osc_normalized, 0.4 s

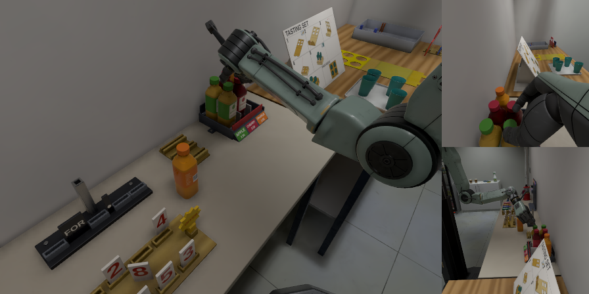R 661 -121 210, 63 -2 -77, -2 -100 1, 20, tips 20 29 148, 20 83 150, 8 52 89, -13 49 80. Base. Camera 112 388 606, 56 -48 -68, -64 -77 2

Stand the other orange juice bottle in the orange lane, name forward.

[-0.100, 0.207, -0.011, 0.014, -0.010, 0.463, 0.66, 0.000, 0.000, 0.000, 0.000, 0.000, 0.000, 0.000, 0.000, 0.000, 0.000, 0.000, 0.000, 0.000, 0.000, 0.000]
